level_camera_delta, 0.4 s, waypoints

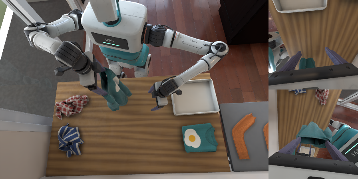R -190 631 243, 14 99 2, -15 0 99, 112. L 48 917 213, -30 95 -4, 13 0 -99, 110. Base. Camera 1899, -7 95 30, 100 7 0

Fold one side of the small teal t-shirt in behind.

R502500499500500500501 L502500500 B500500586
